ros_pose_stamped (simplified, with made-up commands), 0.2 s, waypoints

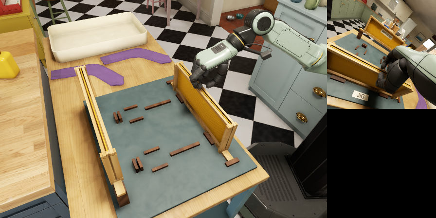R 594 7 155, 19 8 -98, 94 26 20, 5, tips 22 39 129, 24 74 130, 8 53 87, -14 48 79. Base. Camera 756 577 658, -3 -68 -73, -100 4 1
pose: {position: {x: 0.5936, y: 0.0075, z: 0.1551}, orientation: {x: 0.603, y: 0.791, z: 0.089, w: 0.052}}
gripper: {position: 0.0055}
thumb: {thumb_x: 0.0222, thumb_y: 0.0389, thumb_z: 0.1286}
index: {index_x: 0.0240, index_y: 0.0740, index_z: 0.1304}
middle: {middle_x: 0.0076, middle_y: 0.0529, middle_z: 0.0873}
ring: {ring_x: -0.0136, ring_y: 0.0478, ring_z: 0.0787}
base: {forward: 0.0000, left: 0.0000, turn_left: 0.000}

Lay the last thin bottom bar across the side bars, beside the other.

pose: {position: {x: 0.5936, y: 0.0075, z: 0.1711}, orientation: {x: 0.603, y: 0.791, z: 0.091, w: 0.053}}
gripper: {position: 0.0059}
thumb: {thumb_x: 0.0222, thumb_y: 0.0384, thumb_z: 0.1286}
index: {index_x: 0.0235, index_y: 0.0746, index_z: 0.1306}
middle: {middle_x: 0.0077, middle_y: 0.0531, middle_z: 0.0890}
ring: {ring_x: -0.0136, ring_y: 0.0480, ring_z: 0.0789}
base: {forward: 0.0002, left: 0.0000, turn_left: 0.000}
